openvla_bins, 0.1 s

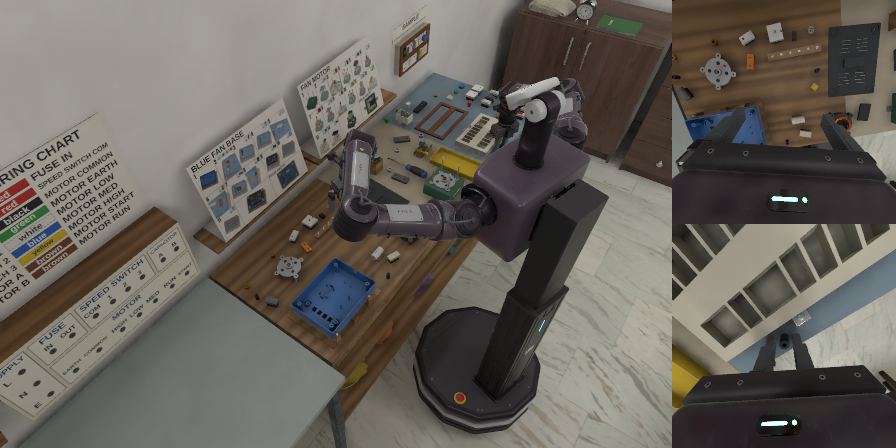R 719 -342 2114, 6 65 76, 93 -32 20, 24. L 34 -82 1599, -6 52 85, 80 -48 35, 110. Base. Camera 1440, -6 -65 -76

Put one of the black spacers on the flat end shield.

127 128 127 128 128 128 57 128 128 128 128 128 128 255 128 128 128
